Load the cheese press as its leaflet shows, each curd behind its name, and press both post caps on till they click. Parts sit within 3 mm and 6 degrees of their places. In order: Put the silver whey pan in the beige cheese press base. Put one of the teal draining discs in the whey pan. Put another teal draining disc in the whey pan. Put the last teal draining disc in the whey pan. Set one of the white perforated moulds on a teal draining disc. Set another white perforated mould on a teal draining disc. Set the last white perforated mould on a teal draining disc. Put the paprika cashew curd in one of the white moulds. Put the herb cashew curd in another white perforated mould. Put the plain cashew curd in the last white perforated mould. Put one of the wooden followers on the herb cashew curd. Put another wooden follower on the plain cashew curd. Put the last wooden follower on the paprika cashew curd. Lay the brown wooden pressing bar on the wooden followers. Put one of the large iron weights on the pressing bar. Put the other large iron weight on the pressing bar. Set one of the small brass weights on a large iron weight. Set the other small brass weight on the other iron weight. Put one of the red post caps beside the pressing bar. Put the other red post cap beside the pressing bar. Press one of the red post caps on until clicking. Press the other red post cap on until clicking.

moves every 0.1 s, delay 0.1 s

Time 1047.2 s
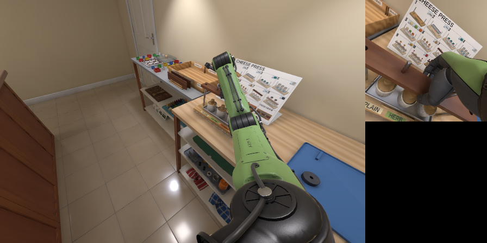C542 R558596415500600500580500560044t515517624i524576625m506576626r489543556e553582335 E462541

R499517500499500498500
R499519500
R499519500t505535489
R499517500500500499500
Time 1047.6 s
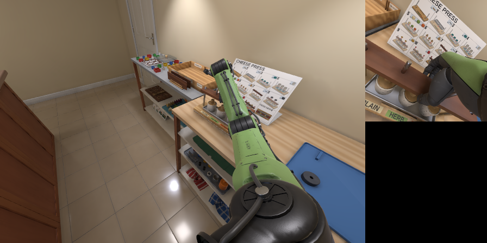C542 R558604415502600499580499560044t514517624i524576625m506576626r489543556e553585333 E462541

R499514499500500499500
R499508499
hold
R500500500
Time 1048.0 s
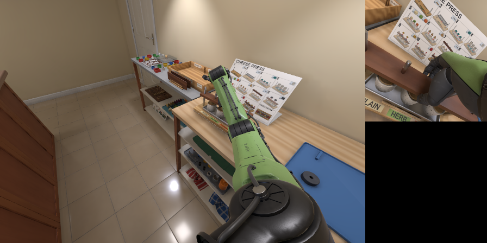C542 R558609415503600499580498560044t515517624i525576625m506576626r489543556e553587333 E462541

hold
R500499499t504527494i498486498m500486496
Rt501509499i499495500m500495499
Rt500499500i500501500m500501500
Rt500498500i500502500m500502500
Rt500498500i500503500m500503500
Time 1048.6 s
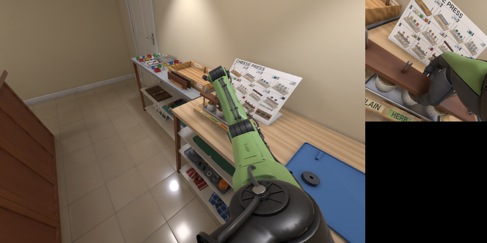C542 R558609416503600499580499560048t514515624i524577626m506578626r489543556e553587333 E462541

Rt500497500i500504500m500504500
Rt500489500i500511500m500510500r500498504
Rt500492500i500508500m500507500r500499505
Rr501499505
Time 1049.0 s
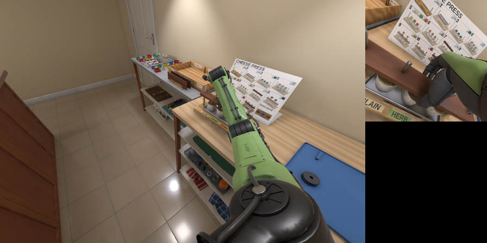C542 R558609415503600499580498560063t514508625i524586626m506585626r489542558e553587333 E462541

Rt501500500r501499506
Ri499500500
Rr500499504
R500498500
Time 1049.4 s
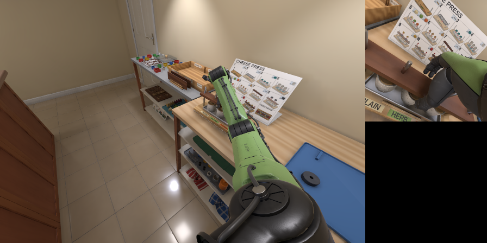C542 R558609415503600499580498560066t515506625i524588626m506587626r490540565e553587333 E462541

R500490500500499500500
R500479499
R503470497501504503500
R506467495501510506500
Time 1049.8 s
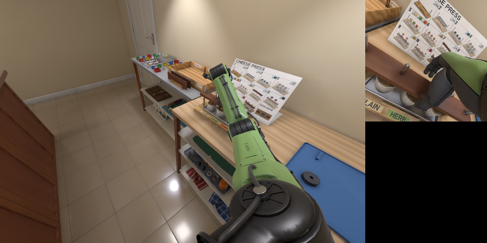C542 R558604415502600499580499560066t515506625i523588626m506587626r490540566e553584334 E462541

R507473495501511507500
R506482496501509505500
R503492497500505503500
R501498499500502501500
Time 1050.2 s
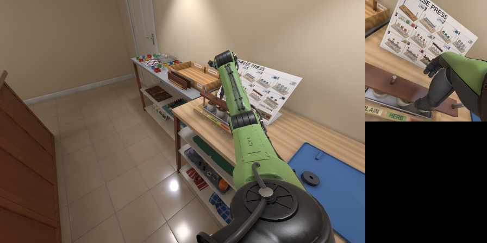C542 R561594414494600501587505549066t515506625i523588626m506587626r490540566e553579336 E462541

hold
hold
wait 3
R501499500
hold
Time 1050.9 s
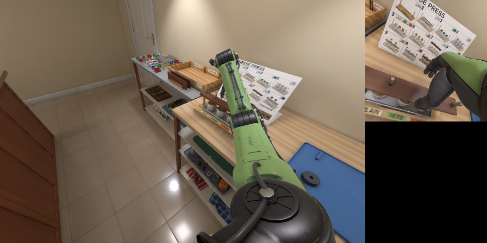C542 R561594413493600501587505548066t515506625i523588626m506587626r490540566e553579336 E462541

hold
hold
B504500500
B516500500
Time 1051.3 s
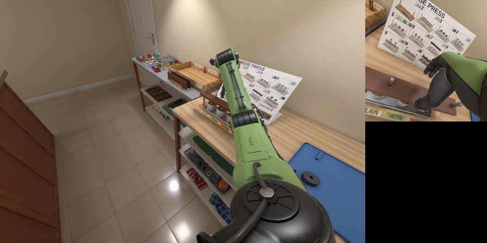C542 R561593414493600501587505548066t515506625i523588626m506587626r490540566e553579336 E462541

B529500500
B533500500
B525500500
B511500498
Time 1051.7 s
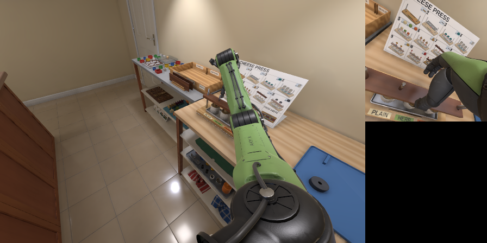C542 R561594413494600501587505548066t515506625i523588626m506587626r490540566e553578336 E462541

B501500493
B498500484
R500499499 B499500474
R499502502 B500500465
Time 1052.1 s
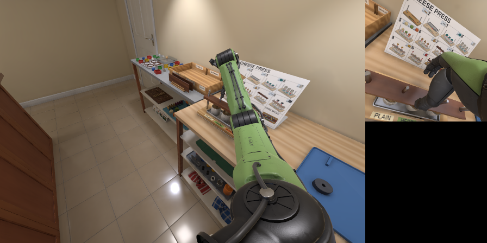C541 R561593414493600501588505548066t515506625i523588626m506587626r490540566e554579336 E462541

B500500457
R502499499 B500500448
B499500440
R501499500 B499500434
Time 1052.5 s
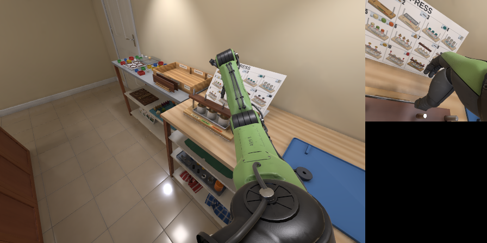C542 R561594413494600501588505548066t515506625i523588626m506587626r490540566e556579335 E462541

B499500429
B499500424
R501499499500501500500 B499500420
B499500417
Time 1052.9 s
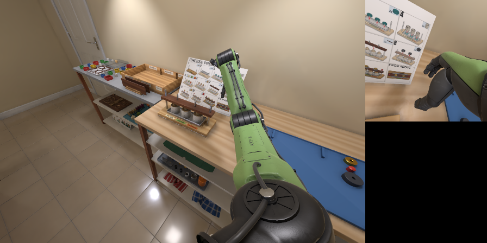C542 R562594414494600501588505548066t515506625i523588626m506587626r490540566e557578334 E462541

B499500415
B499500415
B499500415
B499500417
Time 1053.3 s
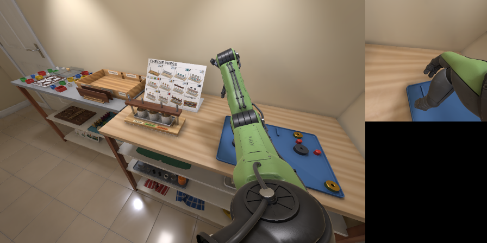C542 R562593413493600501588506547066t515506625i523588626m506587626r490540566e557578334 E462541

B499500419
B500500423
B500500427
R499500500 B499500434
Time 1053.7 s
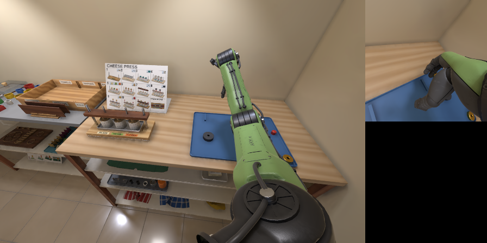C542 R562593413493600501588506547066t515506625i523588626m506587626r490540566e556578335 E462541

B499500440
R499500499 B499500447
B500500455
R498500500 B500500464
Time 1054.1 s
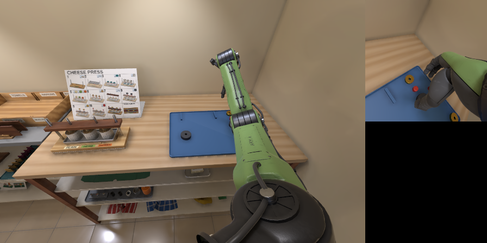C542 R562594414493600501588506547066t515506625i523588626m506587626r490540566e555578335 E462541

R498500500500499500500 B500500473
R498500500 B499500482
R498500500
hold
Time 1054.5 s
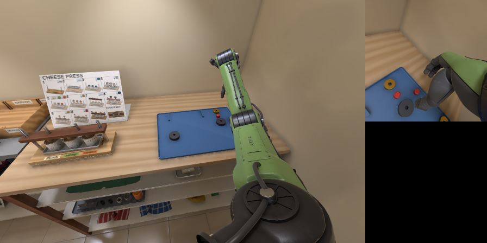C542 R561594414493600501588506548066t515506625i523588626m506587626r490540566e553578336 E462541

hold
hold
hold
hold
